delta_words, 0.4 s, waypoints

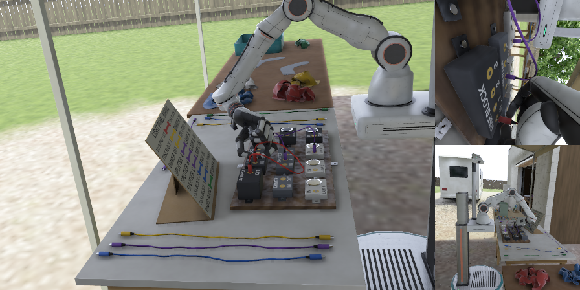R 57 618 1441, -22 55 -81, 97 0 -26, 6, tips 24 47 155, 25 87 157, 9 63 102, -14 57 93, -30 55 83. Base. Camera 687, -4 36 93, 99 11 0

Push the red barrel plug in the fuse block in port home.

R up 2 near 2 tipaway 0 close 5t500504500i501496500m500500503r500500500l501501502 B500500500
